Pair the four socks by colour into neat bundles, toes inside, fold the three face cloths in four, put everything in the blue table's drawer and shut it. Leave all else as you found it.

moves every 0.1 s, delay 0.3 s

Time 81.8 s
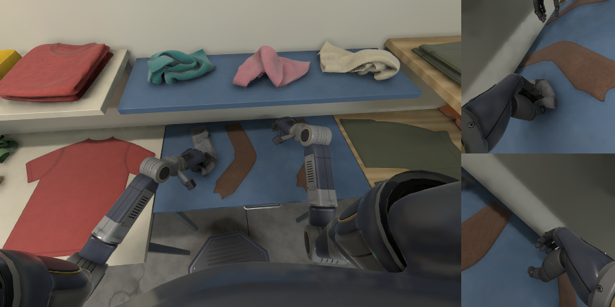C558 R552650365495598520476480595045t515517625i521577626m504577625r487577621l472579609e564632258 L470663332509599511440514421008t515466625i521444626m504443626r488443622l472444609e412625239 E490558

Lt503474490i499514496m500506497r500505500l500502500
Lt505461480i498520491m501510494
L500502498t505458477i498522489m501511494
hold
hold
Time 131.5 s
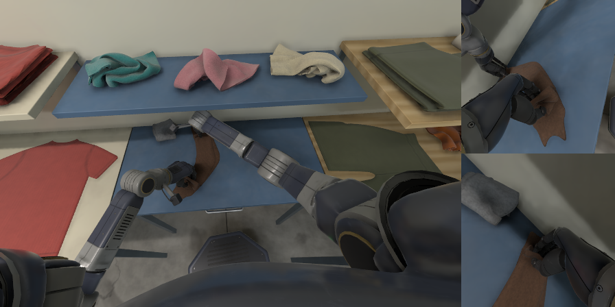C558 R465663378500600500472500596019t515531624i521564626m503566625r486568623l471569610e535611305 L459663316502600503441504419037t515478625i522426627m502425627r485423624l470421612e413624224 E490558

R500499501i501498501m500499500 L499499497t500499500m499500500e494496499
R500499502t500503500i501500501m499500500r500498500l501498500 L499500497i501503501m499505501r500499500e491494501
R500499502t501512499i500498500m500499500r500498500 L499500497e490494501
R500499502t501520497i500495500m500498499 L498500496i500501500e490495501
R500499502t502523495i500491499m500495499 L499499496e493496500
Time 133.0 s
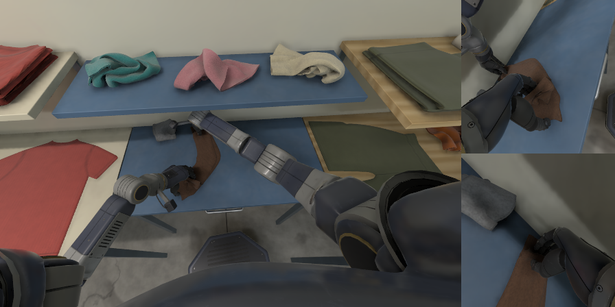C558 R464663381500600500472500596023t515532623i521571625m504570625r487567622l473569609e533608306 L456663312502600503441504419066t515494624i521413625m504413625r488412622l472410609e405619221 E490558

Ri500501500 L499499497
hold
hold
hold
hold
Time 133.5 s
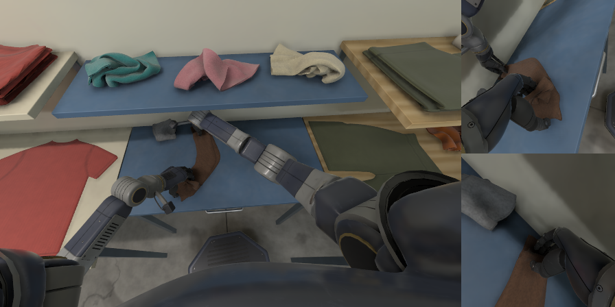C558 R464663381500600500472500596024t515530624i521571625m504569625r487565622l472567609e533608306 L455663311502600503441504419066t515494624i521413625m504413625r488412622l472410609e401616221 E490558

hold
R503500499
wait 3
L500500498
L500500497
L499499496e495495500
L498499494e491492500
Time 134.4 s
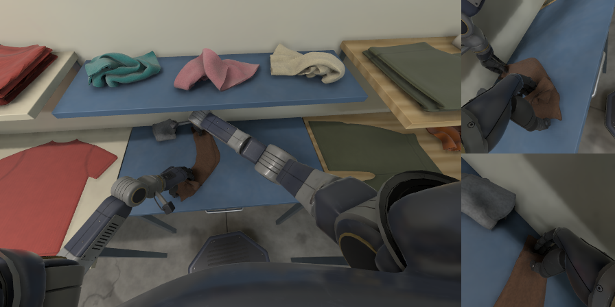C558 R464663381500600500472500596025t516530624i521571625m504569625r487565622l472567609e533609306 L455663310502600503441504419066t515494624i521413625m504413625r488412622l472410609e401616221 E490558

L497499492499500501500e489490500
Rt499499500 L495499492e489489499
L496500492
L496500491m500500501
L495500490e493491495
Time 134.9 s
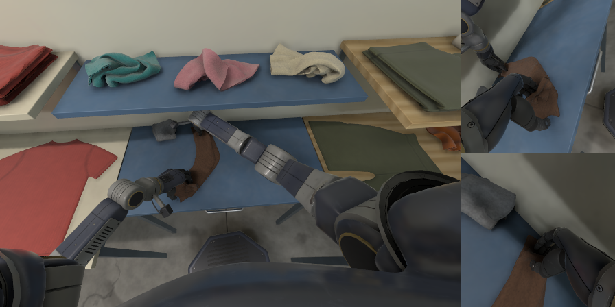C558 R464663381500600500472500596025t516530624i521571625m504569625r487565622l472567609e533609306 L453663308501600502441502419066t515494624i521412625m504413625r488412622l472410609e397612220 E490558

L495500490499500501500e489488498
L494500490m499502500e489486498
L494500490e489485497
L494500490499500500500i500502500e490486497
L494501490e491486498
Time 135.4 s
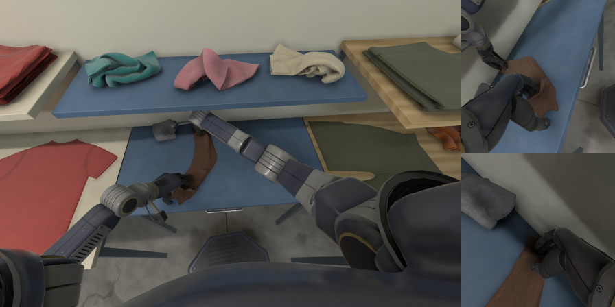C558 R464663381500600500472500596026t515529624i521571625m504569625r487565622l472567609e533609306 L450663303501600501441502419068t515494624i521412625m504411626r488412622l472410609e393607217 E490558

L495501491m501503499e491487499
L495500493e492488501
L497501494i501503500e494491501
L498500495m500504500e497495500
L498497496e499497499
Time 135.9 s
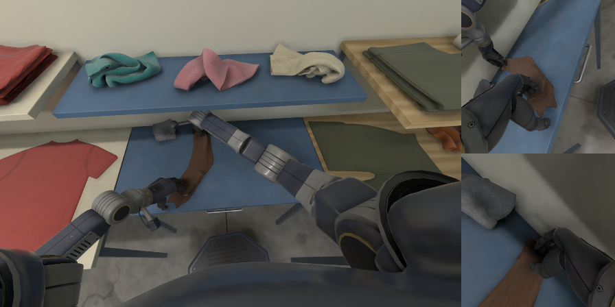C558 R464663381500600500472500596027t515528624i521571625m504569625r487565622l472567609e533609306 L447663299501600501441501419068t515494624i521412625m503411625r488412622l472410609e387599215 E490558

L499495497
L501492499
L501490500m500499500
L501493500i499499500m500498500
L501496499
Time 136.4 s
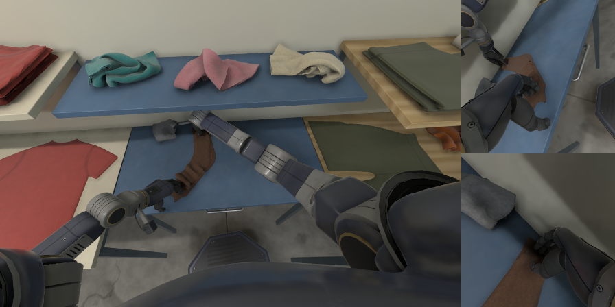C558 R464663381500600500472501596027t515528624i521571625m504569625r487565622l472567609e533609306 L445661297501600500441501419064t515494624i522414625m504415625r488412622l472410609e386595214 E490558

L501497499
L501498500500500501500i500499500
hold
hold
R504497498501500501500 L504500503
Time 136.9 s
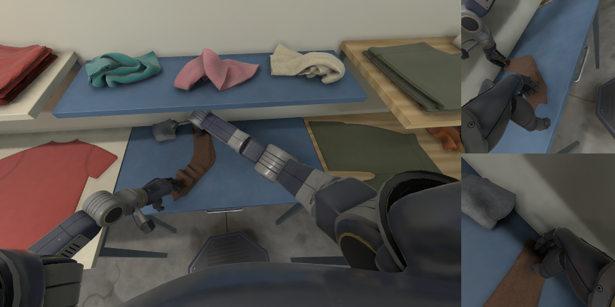C558 R464663381500600500472500596026t515529624i521571625m504569625r487565622l472567609e533609306 L445658297500600500441501419066t515494624i521413625m504413625r488412622l472410609e385594214 E490558

R508493497503500501500 L507500507501500499500
R513488495504500501500 L511499512
R516483493505500502500t500493500m500503500r500507500l500507500 L514499516502500499500
R517482493506500502500t500489500i500504500m500507500r500511500l500510500e522512491 L515499518502500499500
R517482493506500502500m500506500l500509500e520510491 L515499518502500499500
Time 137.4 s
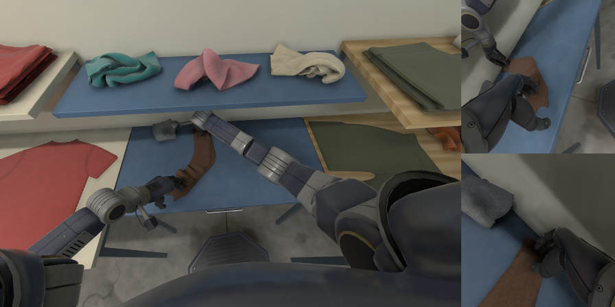C558 R466662381500600502472498596026t515529624i521571625m504569625r487565622l472567609e536610305 L447658299501600501441501419066t515494624i521413625m504413625r488412622l472410609e386596215 E490558

R513486494505500501500e514508492 L512499514502500499500
R509491496503500501500 L507500509501500499500
R505495497 L504500504
hold
L501499499
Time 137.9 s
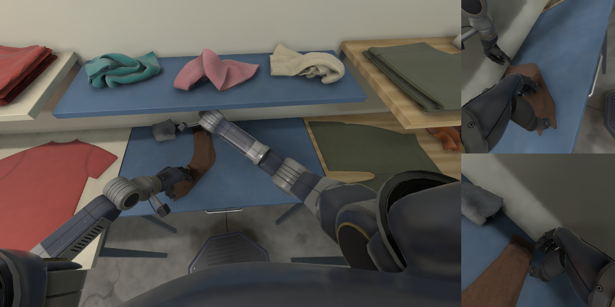C558 R474653377496599513473487595041t515519624i521575625m504575625r487576622l472577609e546617300 L454658309503600504441505419066t515494624i521413625m504413625r488412622l472410609e388604224 E490558

hold
Lt500503500i500496500m500496500r500497500l500497499
R506498499501501500500 L499500499t500505500i500495500m500494500r500495500l500495498
R513497498 L498500500
R525496495502501501500 L496500500501501500500
R535494493503501501500 L495500501
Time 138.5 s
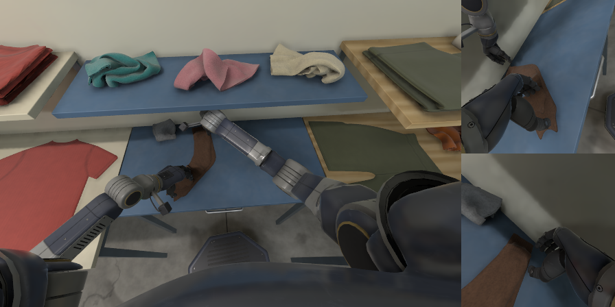C558 R475652377496599513473486595042t515518624i521575625m504575625r487576622l472577609e547618299 L455658309503600504441505419069t515495624i521411625m504411625r488411622l472409609e389605226 E490558

R544492491503501500500 L494500501
R549492489503502500500 L493500501
R550494487 L494501501500501500500
R549495486502501500500 L496502500
R548497485 L498502500
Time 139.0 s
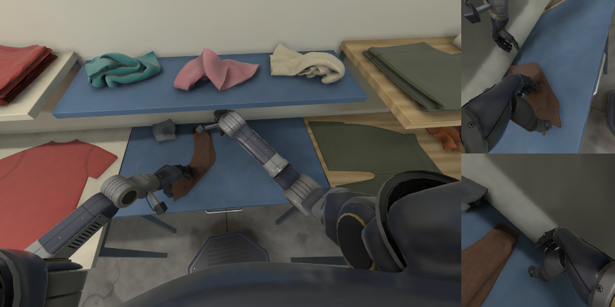C558 R492649374495598518475481595042t515518624i521575625m504575625r487576622l472577609e556624290 L451659310503600505440506420076t515499624i521408625m504407625r488407622l473408608e387603225 E490558

R548499484 L499502499
R548500482 L500503499
R547500480 L500504499
R546500478 L501504499
R546500477 L501504499
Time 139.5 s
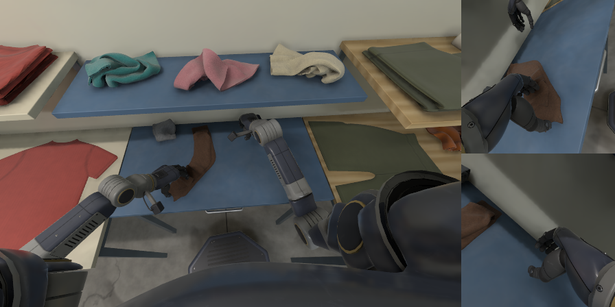C558 R519647366495598521477479595042t515518624i521575625m504575625r487576622l472577609e561632268 L449660311504600505440506420076t515499624i521408625m504407625r488407622l473408608e386601226 E490558

R541500478 L500504500
R534500480 L500503500
R525500485 L501502499
R515499491 L500502499
R507500495 L500501499
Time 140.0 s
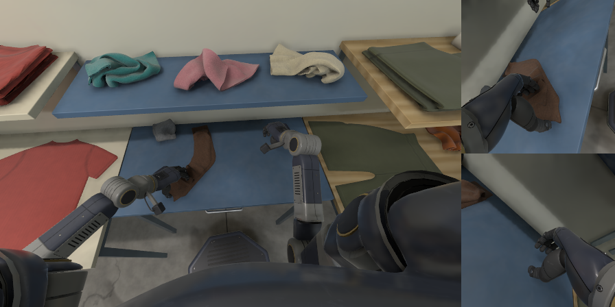C558 R541647356495598521477478595042t515518624i521575625m504575625r487576622l472577609e552634250 L449662311504600505440506420076t515499624i521408625m504407625r488407622l473408608e386602226 E490558

hold
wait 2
L501501499m500501500
hold
L500502499m500501501
hold
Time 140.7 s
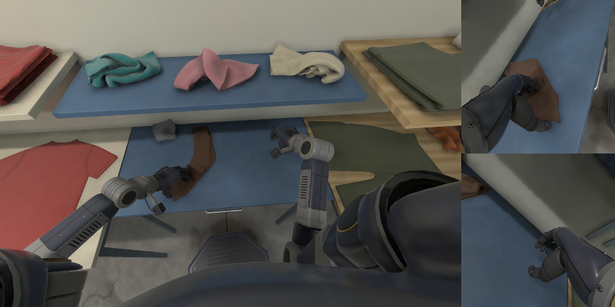C558 R548647351495598520477479595042t515518624i521575625m504575625r487576622l472577609e549633247 L449663311504600505440506420076t515499624i521408625m504407625r488407622l473408608e387602226 E490558

L500502499m501501501
hold
L500503499i501500501
hold
hold
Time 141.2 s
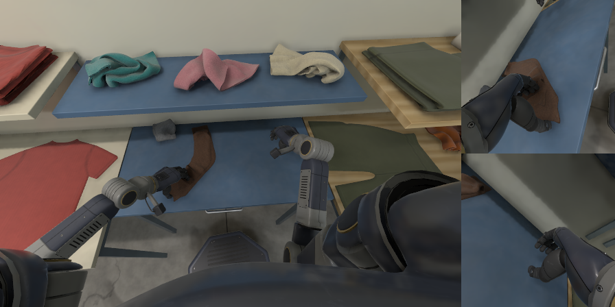C558 R548647351495598520477479595042t515518624i521575625m504575625r487576622l472577609e549633247 L449663311504600505440506420077t515499624i521408625m504407626r488407622l473408608e387602226 E490558

L501503499m500501500
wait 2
Lt500495500i500501499m500505500r500504500l500505501
L501503500t500494500i500502499r500505500
L501503501t500494500i500503499m500505500r500505500l500505501
L502502501t500494500i500506500m500505500r500505500l499501499
L502502501t500494500i500507500m500505500r500505500l499499499
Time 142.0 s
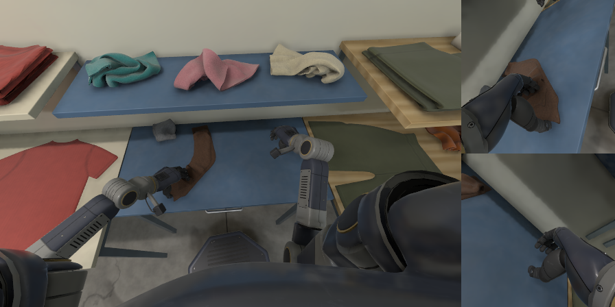C558 R548647351495598520477479595042t515518624i521575625m504575625r487576622l472577609e549633247 L449663311504600506440507420075t515498624i521408626m504408625r488408622l473409608e387602226 E490558

L501503501t500495500i500507500m500505500r500505500l499497498
L501503501t500495500i500506500m500505500r500505500
L501502500t500495500i500506500m500505500r500505500l499496498
L501502500t500495500i500506500m500505500r500505500l499492498
L501503501t500496500i500506500m500505500r500505500
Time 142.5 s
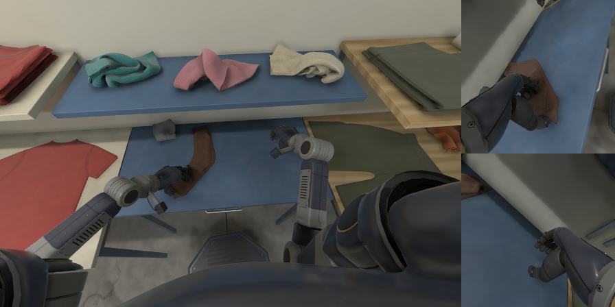C558 R548647351495598520477479595042t515518624i521575625m504575625r487576622l472577609e549633247 L450664312504600505440507420061t515490624i521414625m504415625r488416622l474418611e387603227 E490558

L501503501t500496500i500506500m500504500r500505500
L501502500t500496500m500504500r500505500
L501503500i500505500m500504500r500505500
L501503501t500497500m500504500r500505500
L501503501t500497500i500504500m500504500r500505500
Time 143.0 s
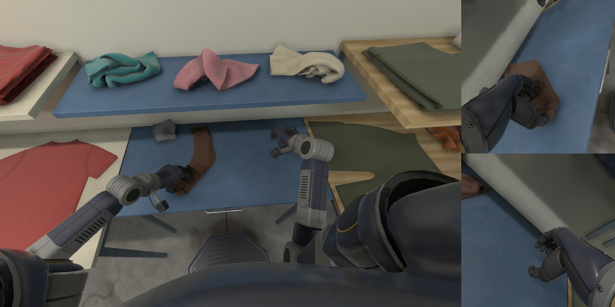C558 R548647351495598520477479595042t515518624i521575625m504575625r487576622l472577609e549633247 L451663313504600506440507420048t515484624i521419625m504421625r488424622l473410609e388604228 E490558

L501503501i500504501m500504501r500505500
L501503501t500497500i500504501m500504501r500505500
L501503501t500497500m500504500r500505500
L501504501t500497500i500505500m500505500r500505500
L501504501t500497500i500505500m500505500r500505500
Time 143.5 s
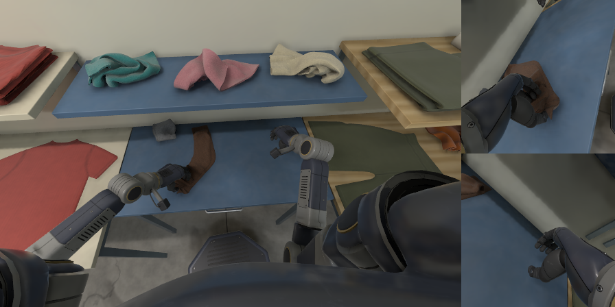C558 R548647351495598520477479595042t515518624i521575625m504575625r487576622l472577609e549633247 L452663315504600505440507420039t515479624i521424625m504427625r488431622l472410609e388605229 E490558

L501504501t500497500i500505500m500504500r500505500
L501504501t500497500i500504500m500505500r500505500
L501504500t500496500i500504500m500505500r500505500
L501503500i500504500m500504500r500505500
L500503500t500496500m500505500r500505500
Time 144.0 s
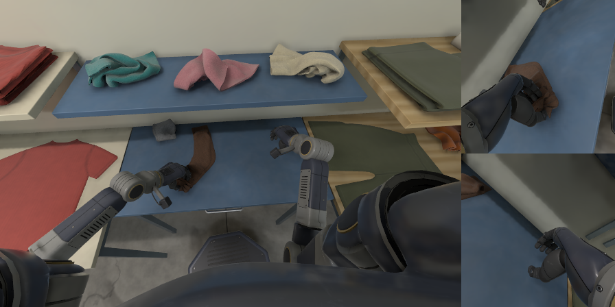C558 R548647351495598520477479595042t515518624i521575625m504575625r487576622l472577609e549633247 L453663316504600506440507420028t515476624i521431625m504434625r488439622l472410609e389605231 E490558

L500504500t500496500i500504500m500505500r500505500
Lt500496500r500505500
Lt500496500i500504500m500505500r500506500
Lt500496500m500505500
Lt500496500i500504500m500505500
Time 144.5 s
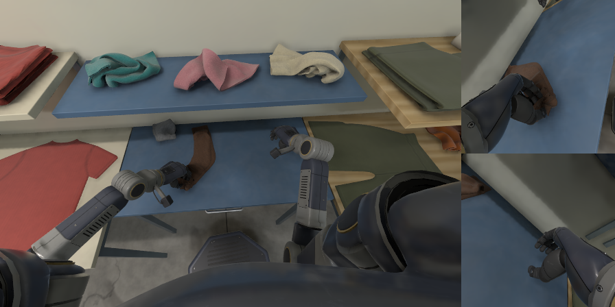C558 R548647351495598520477479595042t515518624i521575625m504575625r487576622l472577609e549633247 L454663317504600505440507420018t515471624i521435625m504441625r488447622l472410609e389606232 E490558

Lt500495500i500504500m500505500
Lt500495500i500504500m500506500
Lt500494500i500499500m500506500
L499503498t500493499m500506499
L499502498t500492499m500502499
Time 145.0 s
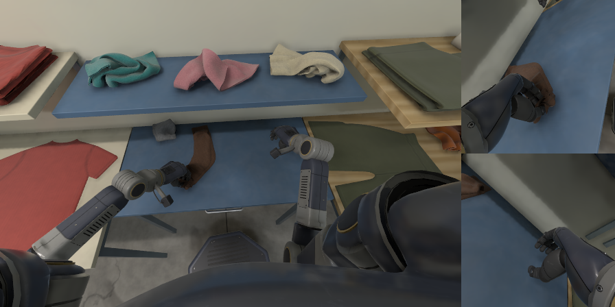C558 R548647351495598520477479595042t515518624i521575625m504575625r487576622l472577609e549633247 L454663317504600505440507420009t515466625i521439625m504447626r488452622l472410609e389606232 E490558

L499501498499500501500t500493498i500502500m501505498r500499500
Lt502478492i500510497m501509496
Lt504466483i500518494m501514493l500501500
L500501499t505460478i499520492m501516492
Ll500502501
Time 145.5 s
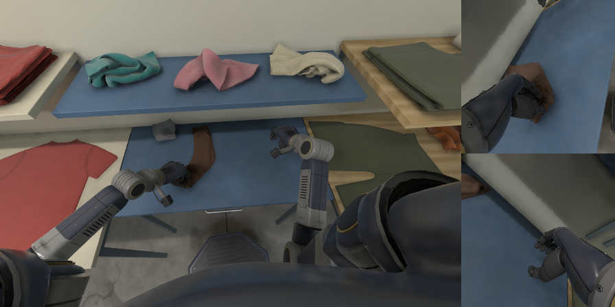C558 R548647351495598520477479595042t515518624i521575625m504575625r487576622l472577609e549633247 L454663317504600505440506421006t515464626i520438625m504448627r488452622l472410609e389606232 E490558

Ll500503501
Lm501516491
Ll500501500
hold
hold
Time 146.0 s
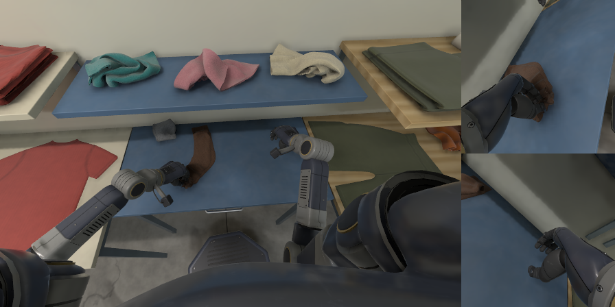C558 R548647351495598520477479595042t515518624i521575625m504575625r487576622l472577609e549633247 L453663317503600505440506420000t517460624i519442624m506448628r488452622l472413610e389606232 E490558

Ll500501500
hold
L500499499
L500497499
L502494500
L503490501
L505487503
